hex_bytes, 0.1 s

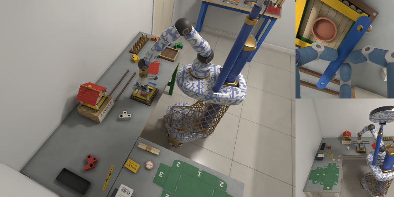R -2 1069 884, 0 100 -1, -42 -1 -91, 17, tips 0 -20 133, 12 8 132, -12 8 132. Base. Camera 1183, 2 80 60, 100 -3 0

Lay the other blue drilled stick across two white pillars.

7FF82980E800800800FC7800800800800800800800800800800800800
